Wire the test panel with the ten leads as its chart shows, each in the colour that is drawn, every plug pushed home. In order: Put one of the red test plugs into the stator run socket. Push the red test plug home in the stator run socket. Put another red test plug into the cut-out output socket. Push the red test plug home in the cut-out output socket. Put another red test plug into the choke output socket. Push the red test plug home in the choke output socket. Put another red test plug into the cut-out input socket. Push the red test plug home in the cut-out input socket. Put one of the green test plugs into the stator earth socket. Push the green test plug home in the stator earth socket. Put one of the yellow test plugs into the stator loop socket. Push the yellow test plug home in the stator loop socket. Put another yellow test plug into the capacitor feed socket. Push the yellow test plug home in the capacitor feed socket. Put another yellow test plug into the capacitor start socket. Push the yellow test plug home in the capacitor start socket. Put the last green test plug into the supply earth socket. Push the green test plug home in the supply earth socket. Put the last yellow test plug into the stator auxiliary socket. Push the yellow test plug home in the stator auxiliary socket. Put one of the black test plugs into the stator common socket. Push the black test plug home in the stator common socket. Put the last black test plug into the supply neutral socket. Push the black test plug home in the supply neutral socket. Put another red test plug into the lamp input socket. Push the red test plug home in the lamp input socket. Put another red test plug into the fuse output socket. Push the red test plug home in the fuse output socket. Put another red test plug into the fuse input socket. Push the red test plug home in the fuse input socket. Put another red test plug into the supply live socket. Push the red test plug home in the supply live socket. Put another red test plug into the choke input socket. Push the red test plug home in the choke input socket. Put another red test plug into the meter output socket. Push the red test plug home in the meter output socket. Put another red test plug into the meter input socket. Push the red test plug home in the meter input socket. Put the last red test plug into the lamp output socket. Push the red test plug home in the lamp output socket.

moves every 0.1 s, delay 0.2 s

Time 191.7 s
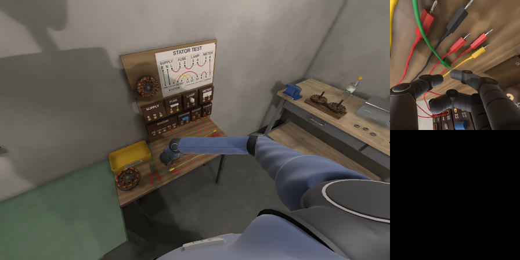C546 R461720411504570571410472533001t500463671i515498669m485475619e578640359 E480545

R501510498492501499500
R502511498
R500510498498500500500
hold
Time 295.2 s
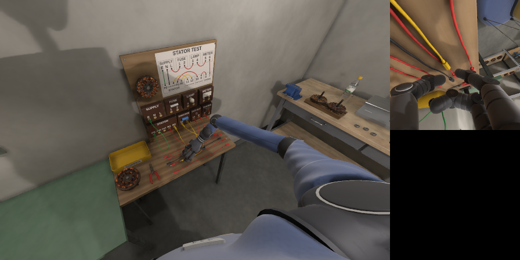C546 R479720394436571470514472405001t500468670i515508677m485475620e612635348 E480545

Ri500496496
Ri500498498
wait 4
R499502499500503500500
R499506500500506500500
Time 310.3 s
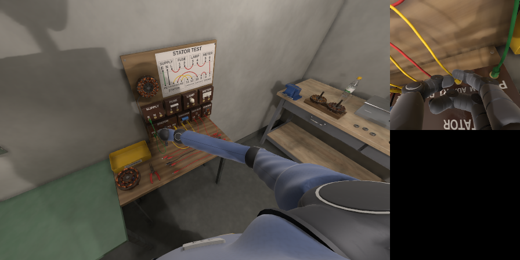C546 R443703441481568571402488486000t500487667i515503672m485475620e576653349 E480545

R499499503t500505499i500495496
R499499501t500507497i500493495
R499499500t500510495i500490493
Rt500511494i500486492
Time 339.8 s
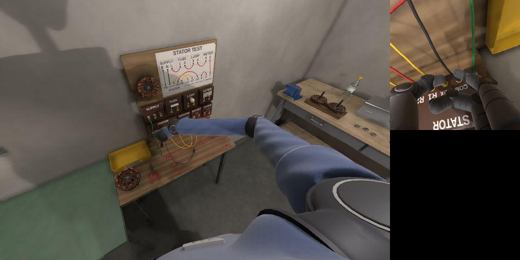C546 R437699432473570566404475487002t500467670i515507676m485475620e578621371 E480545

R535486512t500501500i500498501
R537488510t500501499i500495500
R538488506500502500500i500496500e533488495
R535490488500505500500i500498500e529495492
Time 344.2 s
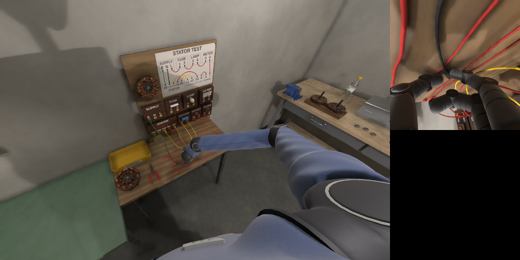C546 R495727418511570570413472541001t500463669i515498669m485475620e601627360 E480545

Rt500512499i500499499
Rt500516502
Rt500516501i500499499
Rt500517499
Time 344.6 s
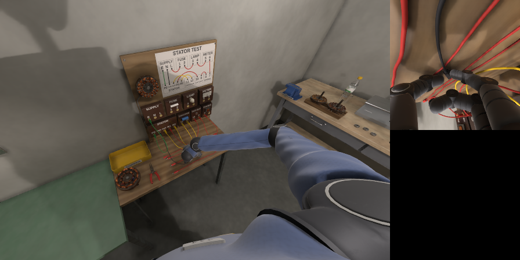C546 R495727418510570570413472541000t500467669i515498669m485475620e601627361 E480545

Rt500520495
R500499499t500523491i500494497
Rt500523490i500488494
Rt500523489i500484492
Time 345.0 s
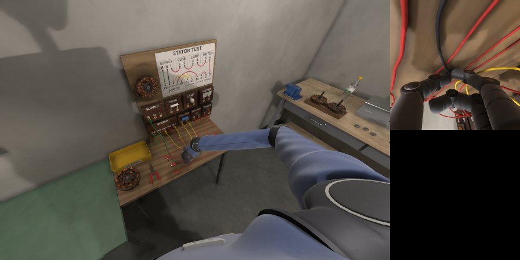C546 R495728418510570570413472541000t500484671i515505672m485475620e601627361 E480545

Rt500522490
Rt500520491i500483490
hold
hold
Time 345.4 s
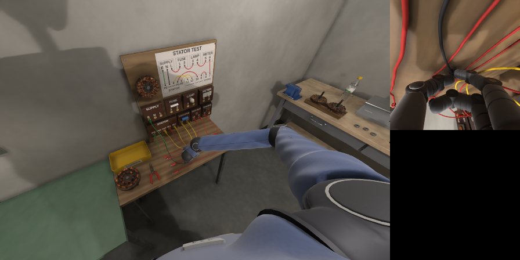C546 R495728418510570570413472541000t500488673i515508673m485475620e601627361 E480545

hold
hold
R499497499
hold
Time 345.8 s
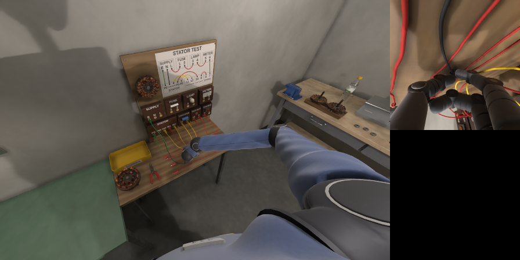C546 R495728418510570570413472541000t500490673i515509673m485475620e601627361 E480545

R499496499
R500496498
R500496498
R500496499
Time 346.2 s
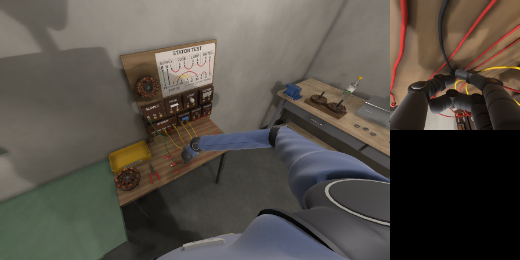C546 R495727418510570570413472541000t500490673i515509673m485475620e601627360 E480545

R499494499
R499492499
R499493499
hold
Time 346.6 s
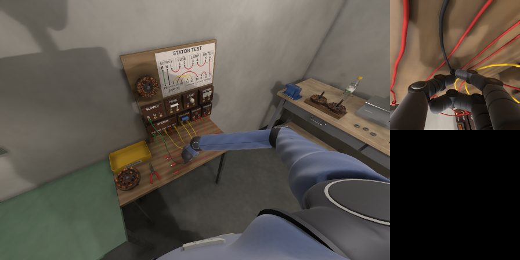C546 R495725418510570570413472541000t500490673i515509673m485475620e602628360 E480545

hold
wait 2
R499492490
R498486479
R498485467
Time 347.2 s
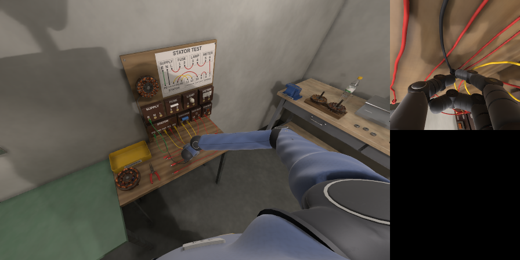C546 R495724418510570570413472541000t500490673i515509673m485475620e602628359 E480545

R497485460
R496479460500499500500
R495469468501497501500
R489459485501494502500
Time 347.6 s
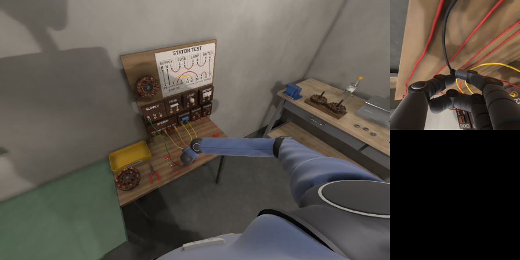C546 R495719407510571570413472541000t500490673i515509673m485475620e606638349 E480545

R481453501500491503500
R474452509500490504500
R470454510500489504500e485512496
R467454511500488504500
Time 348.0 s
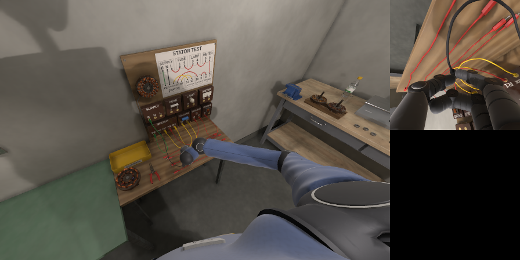C546 R490704400502571570411469534000t500490673i515509673m485475620e609649337 E480545

R467455512500488504500
R468454512500488504500
R468455511499488504500e465510506
R468455512499488504500e467500516
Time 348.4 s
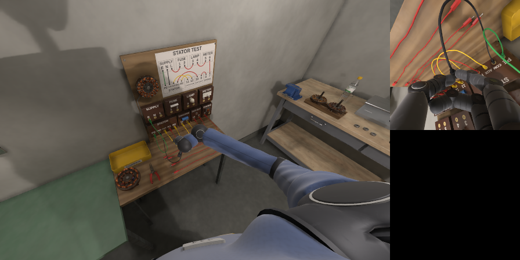C546 R477685406486572568409464519000t500490673i515509673m485475620e600657334 E480545

R468456514499489504500e476488526
R468460517499489504500e493469539
R469464521499490504500e507454546
R472475528499491503500e505463535
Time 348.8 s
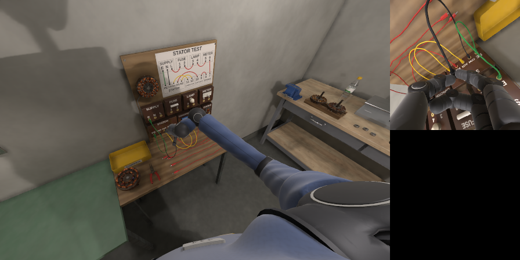C546 R462666412468571562410457502000t500490673i515509673m485475620e585654344 E480545

R473486531499493503500e496482519
R471499526499495502500
R471507518500497502500
R473512507
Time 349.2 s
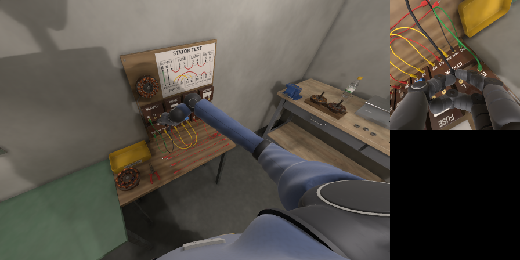C546 R451657423459571558411454493000t500490673i515509673m485475620e584644354 E480545

R477514499
R483511496
R489507496
R495503497
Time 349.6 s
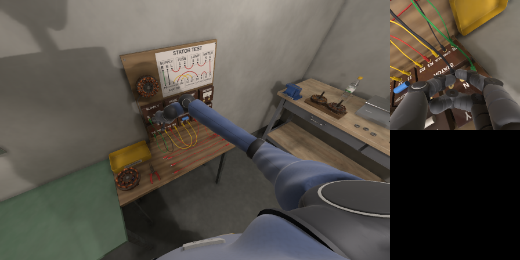C546 R440662428457570556412453491000t500490673i515509673m485475620e578645354 E480545

R498501498
hold
R499499498500499500500
hold
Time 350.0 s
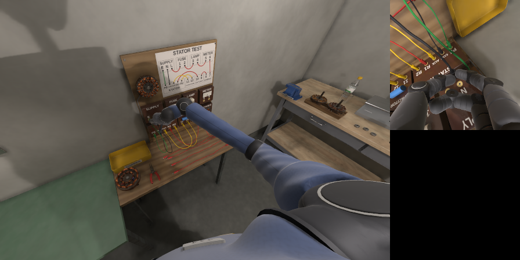C546 R437664427456570557412453491000t500490673i515509673m485475620e576647354 E480545

hold
R499495507499499499500
R499491515498498498500
R496492516
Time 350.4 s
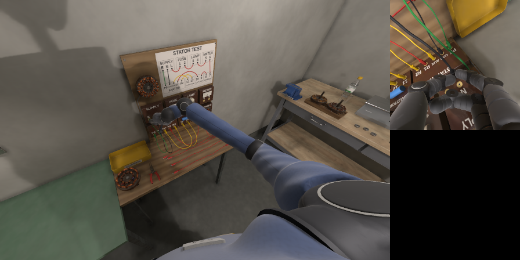C546 R437664427456570556412453490000t500490673i515509673m485475620e577647354 E480545

R495496512
R495497508
R495496506500500500500
R495498504
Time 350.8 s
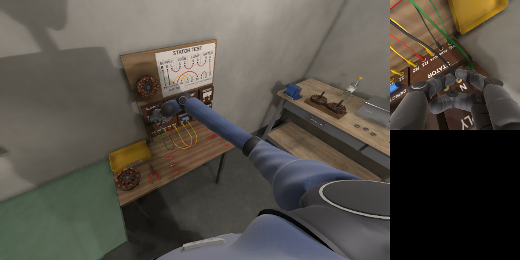C546 R436662433456572554412454489000t500490673i515509673m485475620e573643357 E480545

R496498504
R497498503
hold
hold
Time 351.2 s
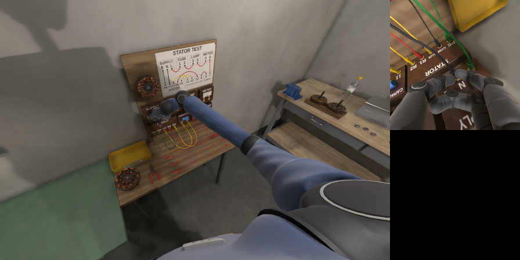C546 R435662436456572554412454489000t500490673i515509673m485475620e571642358 E480545

hold
hold
Rt500498498i500487493
Rt500488499i500511503
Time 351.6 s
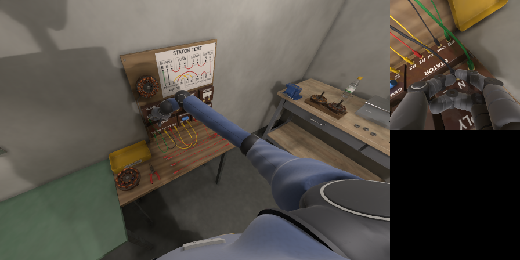C546 R434662437456572554412454489000t500490673i515509673m485475620e571642359 E480545

Ri500515506
Rt500488499i500518506
Rt500488499i500505504
Rt500495498i500495501
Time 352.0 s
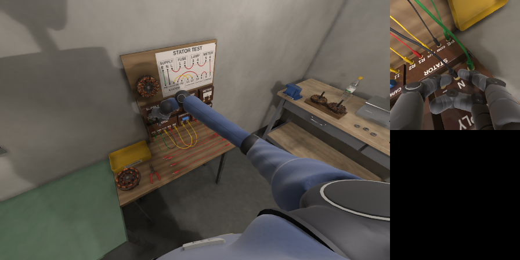C546 R434662437456572554412454489000t500479672i515519677m485475620e571642358 E480545

Rt500501497i500492500
Rt500504498
hold
hold
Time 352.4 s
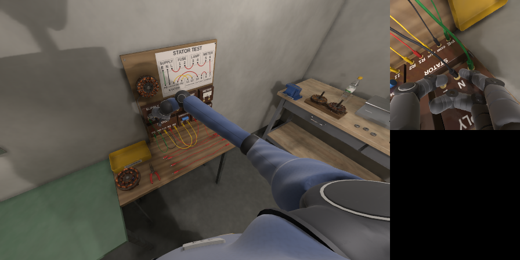C546 R434662437456572554412454489000t500474670i515517678m485475620e571642358 E480545

Ri500499500
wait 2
R501498495
R502498491501502500500
R503500488501503501500
R503504487501503501500
R501506491
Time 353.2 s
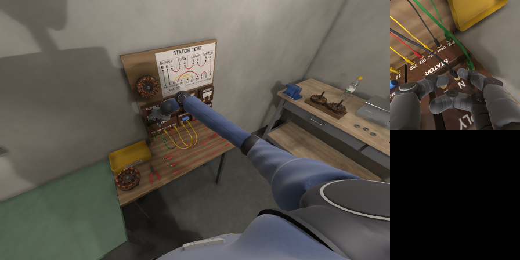C546 R435661435457571555412454490000t500475669i515515678m485475620e572644357 E480545

R499506495501501500500
R499504497
hold
hold
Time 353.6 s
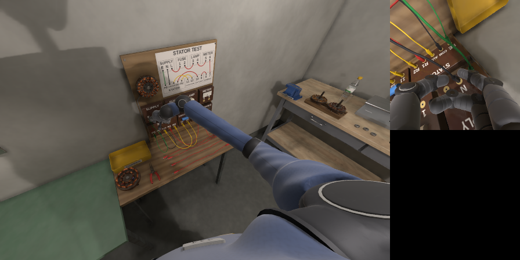C546 R436664432458571557412453492000t500475669i515515678m485475620e574646355 E480545

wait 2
R499497499
hold
R499497499
hold
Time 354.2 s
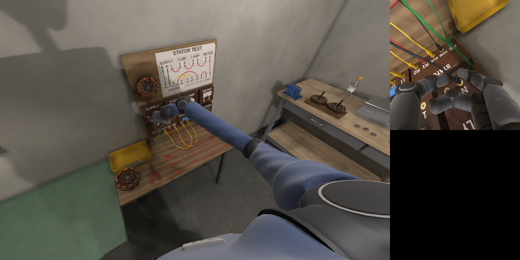C546 R436664432458570557412453492000t500475669i515515678m485475620e574646355 E480545

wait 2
Rt500514499i500486493
hold
Ri500488494
Rt500505499i500493497
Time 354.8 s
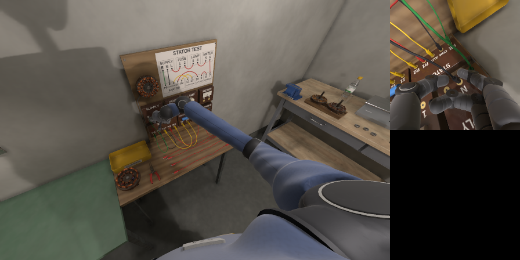C546 R436664432458570557412453492000t500482669i515508675m485475620e574646355 E480545

Rt500508495i500489494
Ri500485491
Rt500508495i500483490
Rt500508495i500483490
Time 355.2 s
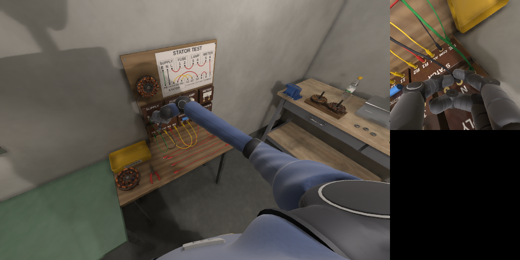C546 R436664432458570557412453492000t500487669i515505673m485475620e574646355 E480545

R500498498t500509494
Rt500510494i500483489
hold
hold
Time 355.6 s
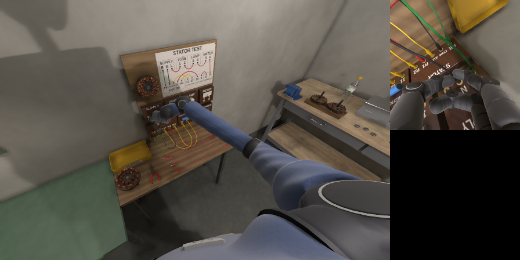C546 R436664432458570557412453492000t500488668i515503672m485475620e574646355 E480545

R498498501
R497498504
R496498505
R495498506t500504500i500494498
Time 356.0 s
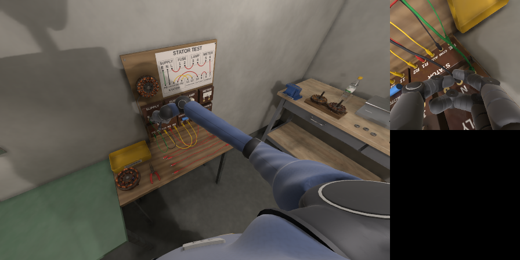C546 R436664433458571557412453492000t500488667i515503672m485475620e573645355 E480545

R494497507t500507499i500492498
R494497507501500501500t500511497i500490497
R495498506t500514494i500487495
R496499505t500516492i500485493
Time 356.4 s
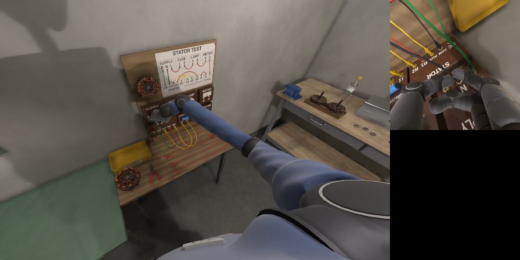C546 R434664435458571557412454492000t500487668i515503672m485475620e572645357 E480545

R496500505t500517491i500484491
R495501506
R495500506
R495498505t500502501i500496498
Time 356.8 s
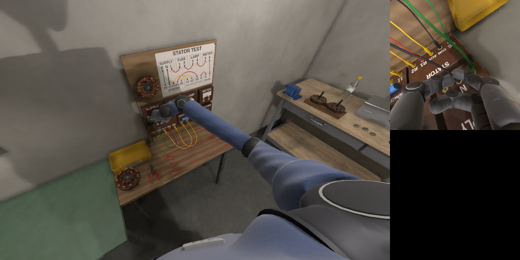C546 R434664435458570557412453492000t500488667i515503672m485475620e572645357 E480545

R496498504t500505499i500493497
R498498502t500508496i500490495
R499498501t500512493i500488493
R499498500t500513493i500485492
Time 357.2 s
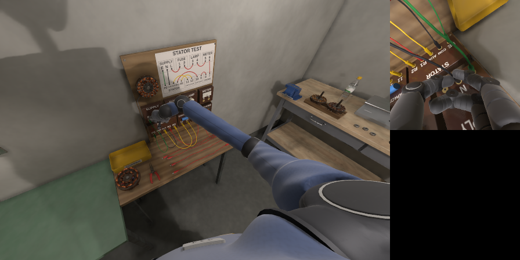C546 R434664435457570557412453492000t500487667i515503672m485475620e572645357 E480545

Rt500515492i500484491
R498498500
hold
hold
Rt500484502i500507506
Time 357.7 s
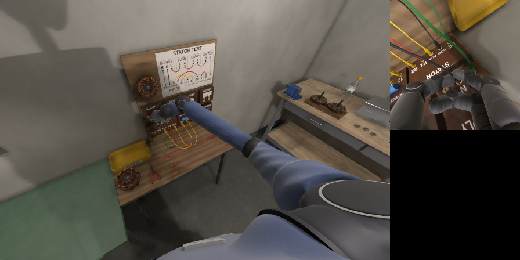C546 R435664434457570557412453492000t500488667i515503672m485475620e573645356 E480545

Rt500485502i500507505
Rt500488500i500508506
Rt500485500i500509505
Rt500491501i500507504
Rt500495502i500500501
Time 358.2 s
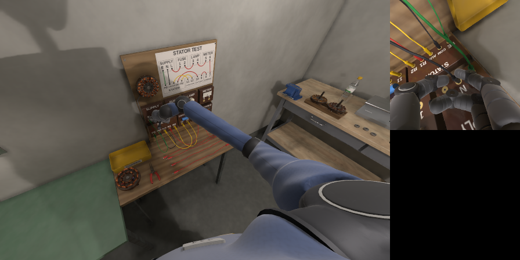C546 R435664435457570557412453492000t500475668i515509676m485475620e573645356 E480545

Rt500501502i500496498
Rt500502501i500494497
hold
hold
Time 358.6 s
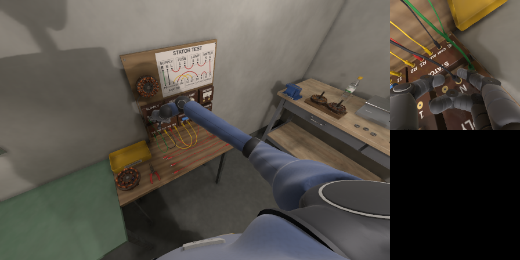C546 R435664435457570557412453492005t500467670i515512679m485475620e573645356 E480545

R504491494i500496498
R509483487501501500500i500495498
R515482475502504499500i500496498
R519487465504508498500i500500501
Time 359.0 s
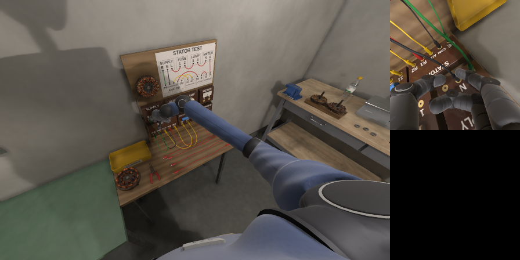C546 R436662433457570558412453492001t500468670i515508676m485475620e574645356 E480545

R523491458506511498500i500502501
R526494457507514498500
R531499464508516497500
R535504476508517496500i500501500e504529465
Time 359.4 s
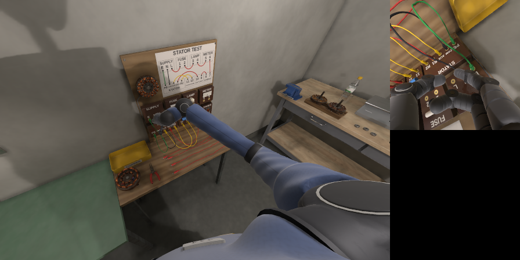C546 R446657417467565568411454501000t500468670i515507677m485475620e574653348 E480545

R539510490507518496500e526506486
R541514499507519496500e533486507
R542516508508519495500e529478517
R541517512507518495500e521484512
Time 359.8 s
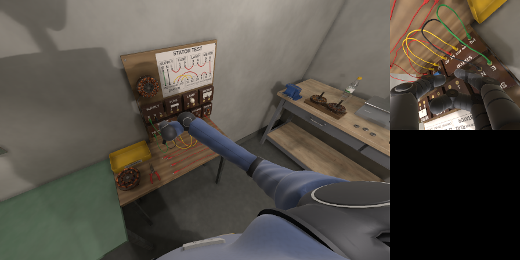C546 R461660412485560579411457516001t500468670i515508677m485475620e578661339 E480545

R541518513506518496500e515493502
R543517512505518496500e513498496
R545517512502517496500
R545517514500516497500
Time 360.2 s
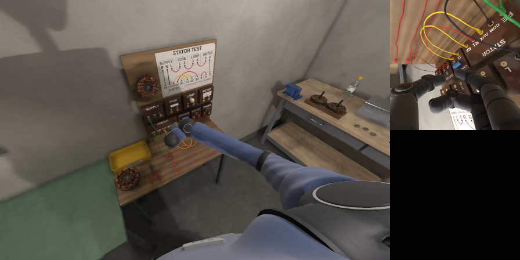C546 R479667417510552585415460534001t500468670i515508677m485475620e587654343 E480545

R545518514498516498500
R546518515498516498500
R546518514497515499500e511507487
R546517515497514500500e511507487
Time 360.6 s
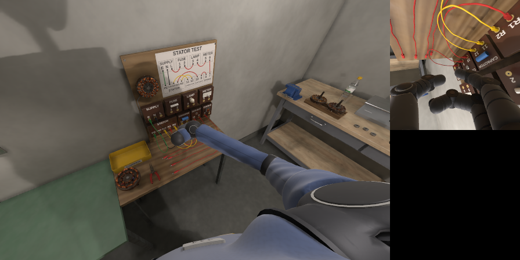C546 R502676425533552579425464556001t500468670i515508677m485475620e594657337 E480545

R546517514495513502500e510509484
R546516514494513503500e508510482
R546517515494513504500e506510482
R544518516494512504500
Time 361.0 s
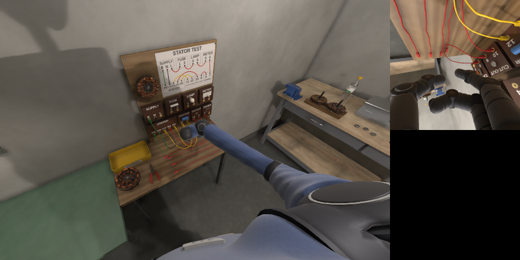C546 R522684431547558566439467572001t500468670i515508677m485475620e598661329 E480545

R539520518494510504500
R532523520495509504500
R524526521497507503500
R517526522498505503500
